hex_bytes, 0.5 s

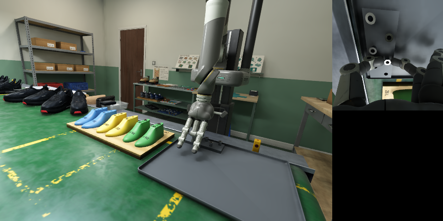R 158 293 627, -3 100 -4, -52 -5 -85, 14, tips 0 -20 159, 30 121 160, 0 17 161, -30 123 158. Base. Camera 317, 2 26 97, 100 -7 0

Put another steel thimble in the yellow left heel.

80280A748800800800FFF8008827A780075088D800721777800768880800800800
